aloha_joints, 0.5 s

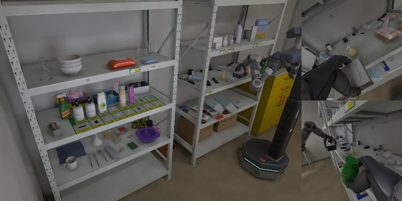R joints 73 41 -58 108 103 -91 -2, 366 -151 161, -33 64 -69, 75 62 22, 29, tips 15 26 124, 23 70 125, 6 70 125, -10 43 56, -22 42 51. L joints 86 62 -59 129 72 -94 31, 377 281 162, 0 -18 -98, -100 0 0, 77, tips 15 -2 124, 24 -94 125, 6 -93 126, -10 -42 60, -22 -40 55. Torso joints 748. Base. Camera -859 2270 942, 74 -48 -47, -55 -84 0
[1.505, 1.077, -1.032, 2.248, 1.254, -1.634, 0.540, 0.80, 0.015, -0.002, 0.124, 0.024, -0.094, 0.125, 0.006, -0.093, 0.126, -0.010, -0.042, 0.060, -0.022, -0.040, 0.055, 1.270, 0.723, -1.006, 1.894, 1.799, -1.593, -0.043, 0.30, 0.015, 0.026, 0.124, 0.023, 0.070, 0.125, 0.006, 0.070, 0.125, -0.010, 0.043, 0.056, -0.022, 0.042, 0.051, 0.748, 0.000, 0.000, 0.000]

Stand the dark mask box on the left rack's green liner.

[1.501, 1.078, -1.036, 2.246, 1.249, -1.633, 0.542, 0.64, 0.015, -0.007, 0.125, 0.024, -0.090, 0.126, 0.006, -0.090, 0.125, -0.010, -0.042, 0.060, -0.021, -0.041, 0.054, 1.270, 0.723, -1.006, 1.894, 1.801, -1.593, -0.043, 0.15, 0.018, 0.050, 0.116, 0.022, 0.056, 0.121, 0.006, 0.059, 0.122, -0.010, 0.043, 0.056, -0.021, 0.042, 0.051, 0.748, 0.000, 0.000, 0.000]
